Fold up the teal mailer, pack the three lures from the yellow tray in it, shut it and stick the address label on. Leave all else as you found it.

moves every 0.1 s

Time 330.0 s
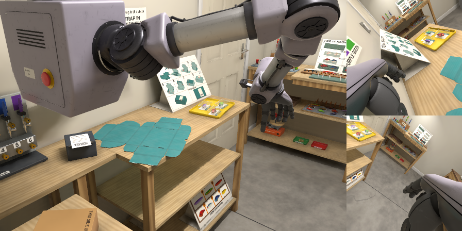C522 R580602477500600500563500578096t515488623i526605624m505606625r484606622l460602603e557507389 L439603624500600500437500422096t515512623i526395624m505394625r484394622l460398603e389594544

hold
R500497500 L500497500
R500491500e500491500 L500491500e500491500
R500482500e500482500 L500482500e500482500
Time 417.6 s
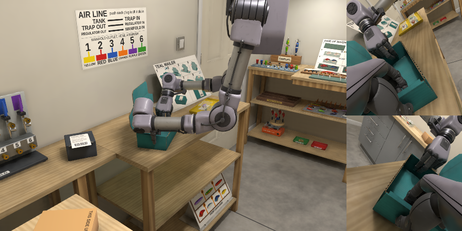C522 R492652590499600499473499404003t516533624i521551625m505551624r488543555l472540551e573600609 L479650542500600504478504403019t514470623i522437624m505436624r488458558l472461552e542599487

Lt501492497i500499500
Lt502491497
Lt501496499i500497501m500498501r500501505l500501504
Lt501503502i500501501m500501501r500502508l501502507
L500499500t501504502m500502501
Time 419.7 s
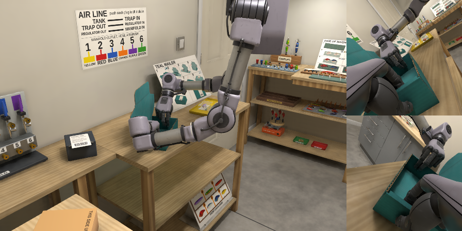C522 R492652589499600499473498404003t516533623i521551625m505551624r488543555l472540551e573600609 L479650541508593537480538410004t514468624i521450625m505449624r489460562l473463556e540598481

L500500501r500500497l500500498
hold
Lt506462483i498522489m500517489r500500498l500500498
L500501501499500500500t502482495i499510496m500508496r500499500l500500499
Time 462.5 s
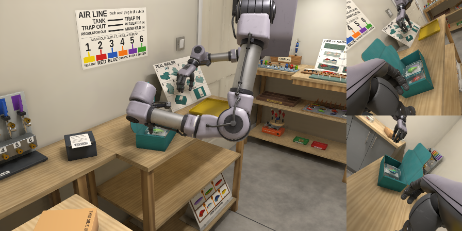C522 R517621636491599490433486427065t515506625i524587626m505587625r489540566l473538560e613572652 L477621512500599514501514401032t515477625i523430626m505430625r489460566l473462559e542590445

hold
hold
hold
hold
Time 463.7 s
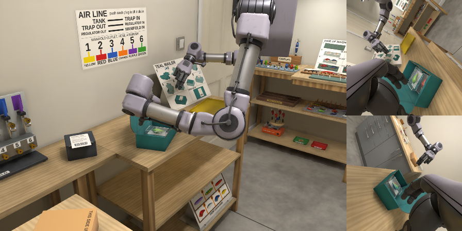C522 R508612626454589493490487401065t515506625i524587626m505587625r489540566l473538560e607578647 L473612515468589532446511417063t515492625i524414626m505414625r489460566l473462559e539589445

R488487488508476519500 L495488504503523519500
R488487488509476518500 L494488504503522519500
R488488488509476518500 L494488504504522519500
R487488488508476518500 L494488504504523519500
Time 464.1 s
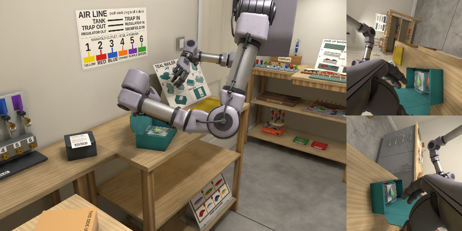C522 R502606620435575484527502404065t515506625i524587626m505587625r489540566l473538560e600582644 L470606517458576549420495440064t515493625i524414626m505414625r489460566l473462559e535589447

R487488489508476518500 L494488504504523519500
R487488489508475519500 L493488504504523520500
R487488488508475519500 L492488504504523520500
R486488489509476518500 L493488504503523519500
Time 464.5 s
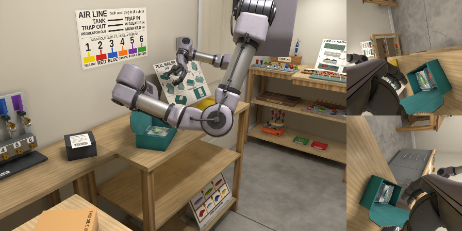C522 R496601615426558466556525421065t515506625i524587626m505587625r489540566l473538560e591585641 L467600520459560569409473469064t515493625i524414626m505414625r489460566l473462559e530588450

R485487489509476519500 L492488505503523520500
R485489488508476518500 L492489506504522519500
R483492485508476518500 L492492512504523519500
R479495482509476518500 L491494520504523520500
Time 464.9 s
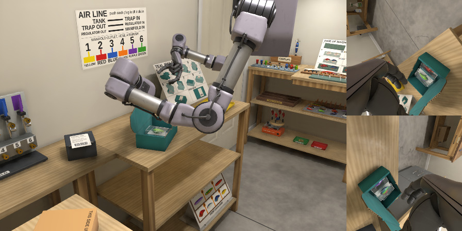C522 R489596608427543447569551448065t515506625i524587626m505587625r489540566l473538560e579587636 L464596524469545584414448496064t515493625i524414626m505414625r489460566l473462559e525588454

R477498479509476518500 L491498528503523520500
R476500477508476518500 L492501531503522519500
R479500480507480515500 L492501528503519516500
R485500485506485512500 L494500521502514512500
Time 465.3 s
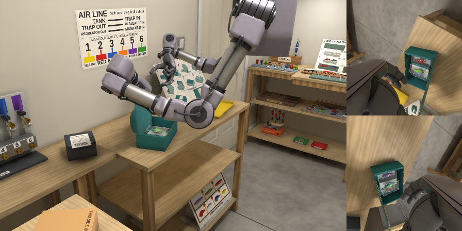C522 R480595599438534429566572477065t515506625i524587626m505587625r489540566l473538560e565589626 L461595536486534593432428517064t515493625i524414626m505414625r489460566l473462559e519589468

R492500492503492506500 L498500511501507506500
hold
hold
L500500499500500500500
hold
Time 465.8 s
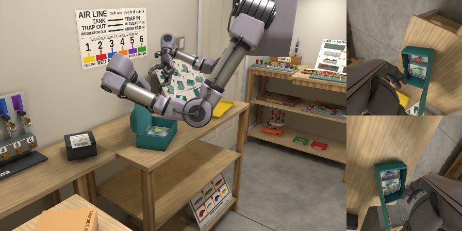C522 R479595598440534427564574481065t515506625i524587626m505587625r489540566l473538560e563589624 L461595538489533594436426519064t515493625i524414626m505414625r489460566l473462559e518589471

L500500500
R499501499i500499500m500498500 L499500502t500499500i500501500m500502500
R495503494t500503500i500496500m500495500 L499503509t500496500i500504500m500505500
R491506487 L499506516
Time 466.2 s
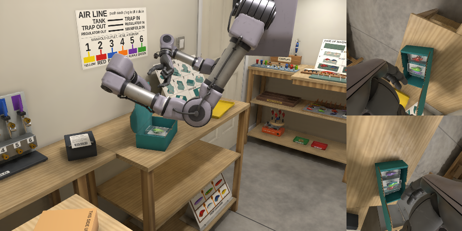C522 R477596596440534427564574481061t515508625i524584626m505584626r489540566l473538560e562589623 L461596541489533594436426519059t515491625i524416626m505417625r489460566l473462559e518589472

R488507483t500503500i500496500m500495500 L499507521i500504500m500505500
R487508482t500503500i500495500m500495500 L499508523t500497500i500505500m500505500
R487507484t500503500m500495500 L498507521t500497500m500505500
R489507486t500503500i500495500m500495500 L498507518t500496500i500505500m500505500
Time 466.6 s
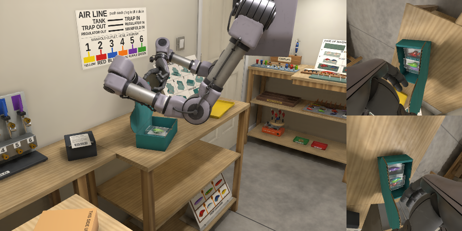C522 R472599589440533427564574481052t515511625i523579626m505578626r489540566l473538560e558590616 L460599550489533594436426519050t515487625i523421626m505423625r489460566l473462559e519590481

R491505489t500504500i500495500m500494500 L498505514t500496500i500505500m500505500
R494504492t500504500i499495500m500495500 L499504510t500496500i499506500m500505500
R497502495t500504500i499494500m500494500 L499502506t500496500i499506500m500505500
Rt500505500i499494500m500494500 Lt500495500i499506500m500505500
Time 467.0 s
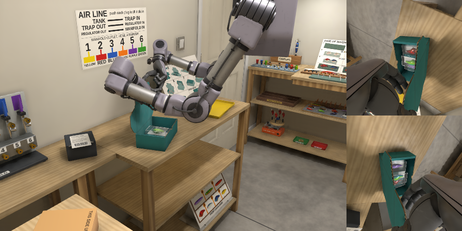C522 R469601586440534427564574481041t515516625i523572626m505571626r489540566l473538560e556590612 L460601554489533594436426519039t515483625i523429626m505429625r489460566l473462559e519590485

Rt500505500i499494500m500494500 Lt500495500i499506500m500505500
Rt500505500i499494500m500494500 Lt500495500i499506500m500505500
R501500500501500502500t500505500i499494500m500494500 L502500499500499502500t500494500i499506500m500505500
R503500500501500503500t500506500i499494500m500494500 L503500499t500494500i499506500m500505500
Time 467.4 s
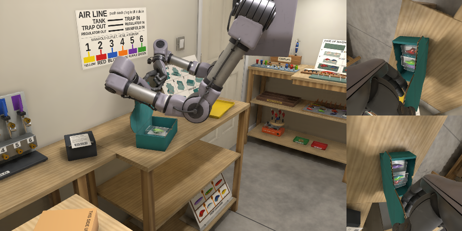C522 R470601586440533428563575482027t515522625i522565626m505563626r489540566l473538560e556590612 L460601553488533594437425518026t515476625i522436626m505435625r489460566l473462559e519591485

R505501499501500503500t500506500i499494500m500494500 L504501498501500503500t500494500i499506500m500505500
R504501499t500506500i499494500m500494500 L504501499501500503500t500494500i499507500m500505500
R504501499500500502500t500506500i499493500m500494500 L505501499501500503500t500498500i499507500m500505500
R504501499500500503500t500506499i500498499m500494499 L504501499501500502500t500499499i500501499m500505500
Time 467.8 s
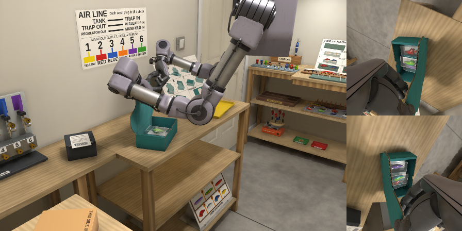C522 R471601586438532428561577482014t515529625i521559626m505556626r489540566l473538560e559592612 L462601553486531594440422517017t515473625i521442627m505441625r489460566l473462559e522592484

R504501499501499503500t500507499m500494499 L504501499501500502500i500500499m500505500
R504501499501500503500t500508498i499494498m500497498 L504501499501500503500m500505500
R504501499501500503500t501518494i499487496m500494496r500500497l500500498 L504501499501500503500m500505500
R505502499501500503500t502525490i499483494m500491494 L505502499501500503500t500494499i500504499m500502499
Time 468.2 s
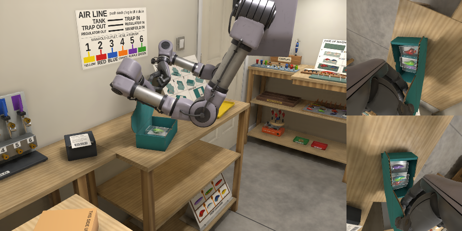C522 R473601585437530428557580484005t515533624i521558626m505549622r489540564l473538559e562593612 L464601552485530594443420516013t515472624i521441626m505447626r489460566l473462559e525593482

R505503499502500506500t503526489i499482493m500491495r500500497l500500497 L505502498501500506500t501486497i499508498m500504497r500500498l500500498
R507505498503500510500t503527488i498481492m500494496r500500497 L507504498502500510500t501483495i499509497m500505496r500500497
R510508498504500515500t503528487i498480491m500493496l500500498 L510508497504500515500t501486496i499508497l500500497
R511511497505500520500t504529487m500492496r500500497l500500498 L512511497506500519500t501484495i499509496m500504498r500500497
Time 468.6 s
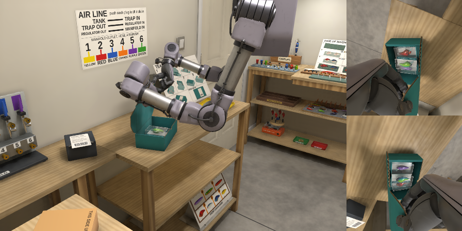C522 R476603584433523429543589488000t515535623i521554625m505547621r489540561l473538556e570596611 L467603552481522596458410512002t515466623i521445625m505452622r489460563l473462556e532596479

R510513498506501523500i498482492r500500497l500500498 L511513496506500522500t502482494i499510496m500504498r500500497l500500498
R508514498506501524500 L509513497506500524500t503480493i499511496m500505498l500500498
R506514499507500526500i499486494m500490495r500501497l500501498 L506514498507500526500t503478490i499512495m500507496r500500497l500500498
R504514499507500526500 L505514498507500525500t504475489i499513494m500509495l500499498
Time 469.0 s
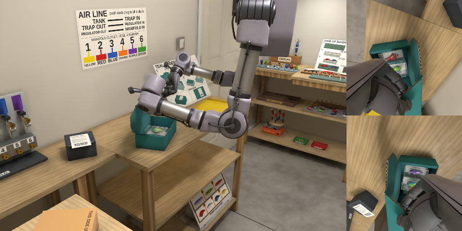C522 R479608583429505430510599498000t514536623i521552624m505547622r488541557l473538554e587599608 L470608551477505597491400503000t514464623i521447624m505452622r489460559l473462554e548600473

R501514499506501525500 L502514499507500525500t504474488m500510494r500499497l500499498
R500514499506501526500m500489493r500501499l500501498 L500515500508499525500t504473488i499515494m500512494l500499498
R499514500507501526500 L498514501508499525500t504472487m500512493r500499498l500499498
R497514501507501525500 L497514501507499525500i499514494m500512493r500499499
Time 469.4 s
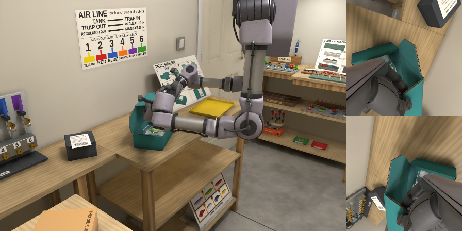C522 R479613583431486429473596507000t514536623i521551624m505547622r488542556l472539551e598600601 L470613551479486597526404492000t514464623i521449624m505453622r488459557l472461552e561600472

R495514501507501525500 L495514502507499526500
R494513501506501525500 L494513502507499525500
R495511501505501521500i499488495m500488492r500501500l500501499 L495511501506499521500
R495508501504501516500 L495508501504498515500
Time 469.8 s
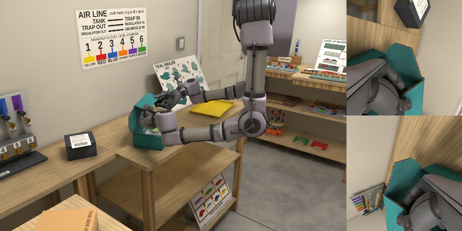C522 R477617584437471427445582515000t514536623i521551624m505547622r488542556l472540551e599601593 L468617551486471595555418484000t514464623i521449624m505453622r488458556l472460551e566601478

R497505501503501509500 L497505501502499508500t505472487i499513494m500513492r500499499l500499500
R499502500501501503500 L499502500501499503500
Lt505475489i499511495m500512492
R500500500m500487491 Lt504481493i499507497m500509495l500500499
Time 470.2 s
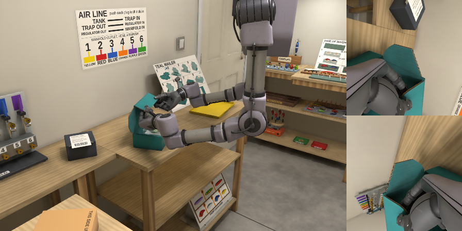C522 R477618584438470428441579517000t514536623i521551624m505547622r488543556l472540550e598601591 L468617551486470594559421483000t515464623i521449624m505453622r488457555l472460551e566601480

L499500500
R500499500499500499500t504521492i499491496m500490493 L500500500500500499500t503485495i500505498m500507496
R501497500498500494500t501507498i500497499m500496498 L501497500499501493500t501495498i500502499m500502498l500500501
R503494499496500487500t500499500i500501500m500501500 L503494499497501486500t500500499i500499500m500499500
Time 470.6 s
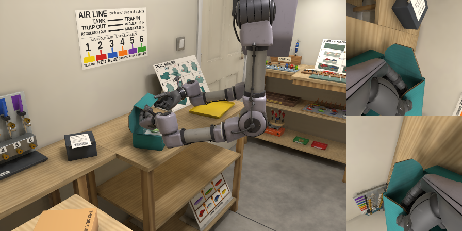C522 R477617584436472428446583516000t514535623i521551625m505547622r488543556l472540550e598601592 L468617551484472595554417484000t515465623i521449624m505453622r488457555l472460551e566601479

R505490498494499479500 L504490499494500479500
R506488499493499473500m500502500 L505488498493500474500t499500500i500499500m500499500
R505486503492500470500t500500499i500501500 L503486495492500471500i500499500m500498500
R504486507492500470500t500498500i500503500m500503501 L500486492491501470500t500502500i500497500m500496500
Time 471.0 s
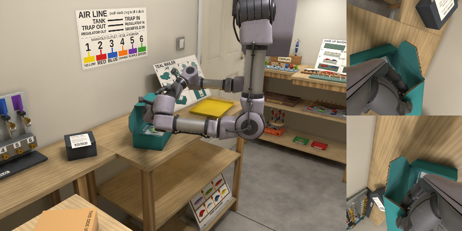C522 R479612584428490431481598505003t514533623i521553625m505549622r488543556l472540550e599600601 L469612550476490597519402494003t514467623i521447624m505451622r488457555l472460551e562600472

R504486510492500471500t500494500i501510500m500510501r500499503l500499503 L499486489491501471500t501506500i501491500m500490501r500501503l500501502
R505487515493499474500t500489500i501513500m500516502r500498506l501498505 L497486485493501473500t501511500i501487500m500484502r500502506l501502505
R508491528495499481500t500487501i501514501m500518502r500497507l501497506 L493490472495501481500t501512501i501486501m500483503r500502507l501502506
R510495538497500489500t500489501i501513501m500516502r500499505l500499505 L490495462497500489500t500511501i501487501m500484502r500502506l500501505
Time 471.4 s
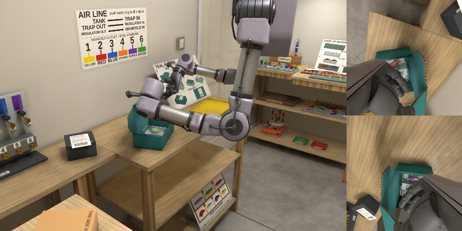C522 R482609593428507431513599496031t514521624i522567625m505567624r489540562l473538556e592597615 L467608541476507597487401504030t515478624i522433625m505434625r489459562l473462557e548598464

R510497533494504487500t501490501i501512501m500513501r500500504l500500504 L492498466498496487500t500510501i501488501m500487501r500501505l500501503
R505497521491509481500t501490500i501512500m500512500 L494497479498491480500t500510500i501488500m500488500
R501496512489512477500t500489500i501511500m500512500r500500502 L495496490498488475500t500511500i501488500m500488500l500500501
R500496507489513475500t500491500i501510500m500510500 L496497494497487472500t500509500i501490500m500490500l500500501
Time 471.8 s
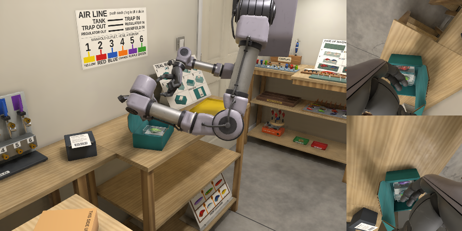C522 R484608602423519440538590480058t515509624i524582626m505582625r489540566l473538559e589593626 L464608532466519592457410503058t515491624i524418625m505418625r489460566l473462559e540594456

R500497505489512475500t500495500 L497497496497487472500
R498496504489512475500t500499500 L496495496497487473500t500501500
R499496505489513475500t500501500 L497496496497487472500t500499500
R499496505489513475500 L496496497497488473500
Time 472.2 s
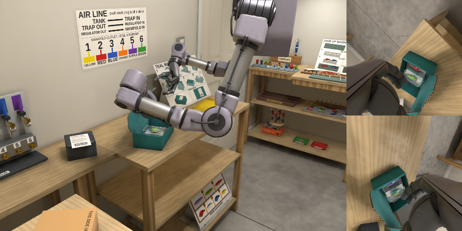C522 R484607605423539450561566457065t515506624i524587626m505586625r489540566l473538559e581592627 L462607530461539584425434496065t515493624i524414625m505414625r489460566l473462560e532593459

R499497506488513475500 L496497497497488472500
R498496506488513475500 L496496496497487473500
R498496505489512475500 L496497496497487473500
R498497505489512475500 L495497496497488473500
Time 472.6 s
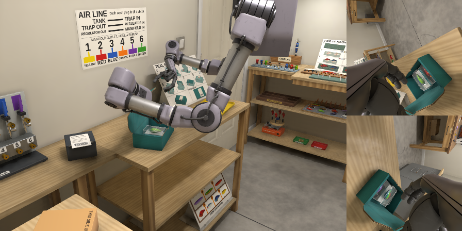C522 R484606607432557455569532436065t515507624i524587626m505586625r489540566l473538559e572590628 L461606528466557574407468482064t515493625i524414625m505414625r489460566l473462560e524590463

R497497506489513475500 L494497496497488473500
R498499506490512476500 L495498496497488474500
R499508504492509483500 L497507497498491481500
R499516502495505490500 L498516498499495489500
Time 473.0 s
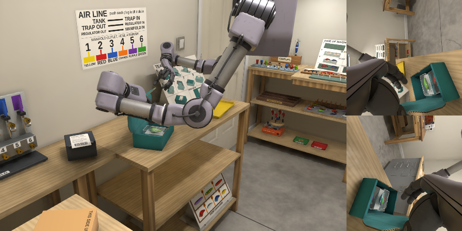C522 R483608609444570456564502423065t515507624i524587626m505586625r489540566l473538559e565588629 L459608526476570568405498469064t515493625i524414625m505414625r489460566l473462560e518588466

R500513501 L501514499499498495500
R499505500500501499500
hold
R501500500 L500501500
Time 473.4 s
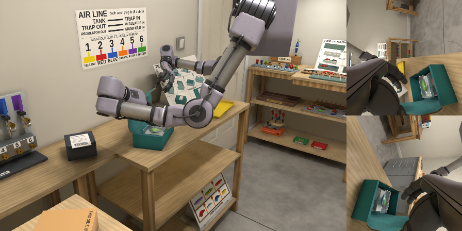C522 R483611609445571456563500422065t515507624i524587626m505586625r489540566l473538559e565588628 L460610526477571567405500468064t515493625i524414625m505414625r489460566l473462560e518588466

R499500500t500502500m500498500 L499501501t500499500i500502500m500502500
R492505498500499501500t500505500i500496500m500495500 L495505505500499502500t500495500i500505500m500505500
R483509496501498502500t500505500 L490510510501498503500
R479513493501498503500t500505500m500495500 L488514513t500496500i500505500m500505500
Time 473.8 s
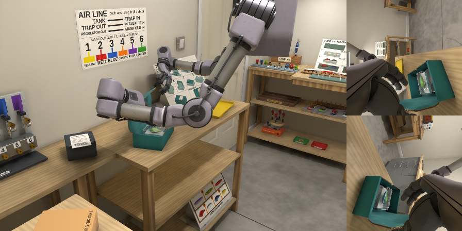C522 R479613608444570455564502423056t515511624i524583626m505582625r489540566l473538559e562587627 L457613529475570567406498466056t515489625i524418625m505418625r489460566l473462560e518588468

R480515491t500504500i500496500m500495500 L490515515500499502500t500496500i500505500m500505500
R484516490t500504500i500496500m500495500 L492515514t500496500i500505500m500505500
R487514491t500504500i500496500m500495500 L494514513t500496500i500505500m500505500
R490512493t500504500i500495500m500495500 L495511511t500496500i500505500m500505500
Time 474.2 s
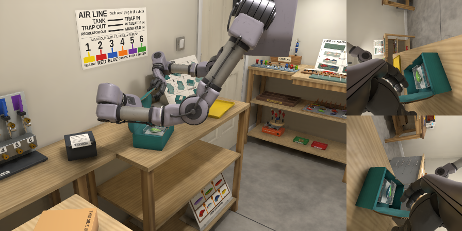C522 R472620604444569455564502424047t515516624i523579626m505576625r489540566l473538559e555586623 L453620535473569567406497466046t515485625i523424625m505424625r489460566l473462560e516588474

R493508494t500504500i500495500m500495500 L497508508t500496500i500505500m500505500
R497504497t500504500i499494500m500495500 L499504504t500496500i500505500m500505500
Rt500504500i499494500m500495500 Lt500496500i500505500m500505500
Rt500504500i499494500m500495500 Lt500495500i500505500m500505500
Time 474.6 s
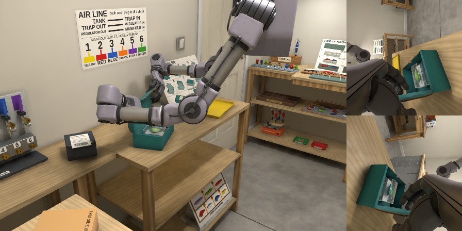C522 R471621603444569455564503424035t515520624i523572626m505569625r489540566l473538559e554586621 L453621536473569567406497466035t515480625i523430625m505431625r489460566l473462560e515588476

Rt500504500i499494500m500495500 Lt500495500i500505500m500505500
Rt500504500i499493500m500495500 Lt500495500i500505500m500505500
Rt500505500i499493499m500495500 Lt500495500i500505500m500505500
R501500500500501500500t500505500i499493499m500495500 L501500500501499499500t500495500i499505500m500505500
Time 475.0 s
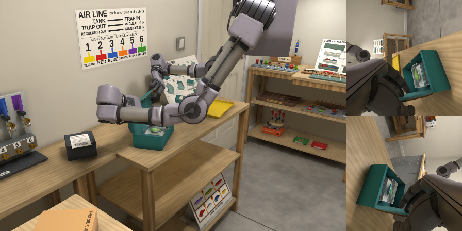C522 R471621603444569455564503423023t515525624i522563625m505563625r489540566l473538559e554586621 L453621536473569567406497466023t515474625i522436625m505437625r489460566l473462560e515588476

R501500500500502500500t500505500i499494500m500495500 L501500500501498499500t500495500i499505500m500505500
R502500500500502500500t500505500m500495500 L502500499500497499500t500495500i499506500m500505500
R502500499499502499500t500505500i500495500m500495500 L502500500500497500500t500495500i499506500m500505500
R502500499499503499500t500505500i499494500m500499500 L502500500500498500500t500494500i499506500m500505500
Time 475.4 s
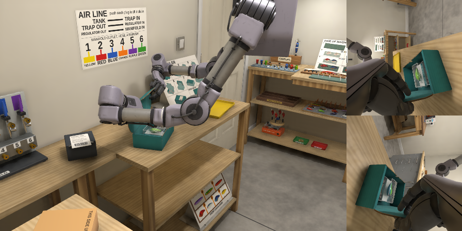C522 R471621603443569456562502421012t515530625i521557626m505558626r489540566l473538559e555587621 L454621536471569566408498462011t515469625i521443626m505443626r489460566l473462560e517589475

R502501499t499500500i499494500m500501500 L502500500500498499500t500499500i499506500m500501500
R502501499500503500500t500502500m500499500 L502500500500497499500t500494498i500503499m500503498
R502500499499504500500t501511497i500496498m500494498r500500499 L503500500500496499500t501484494i499507496m500508495r500500498l500500498
R505500497499507499500t502522492i499492495m500489495r500500497l500500498 L506500500501493499500t503474490i499510494m500513493r500500497
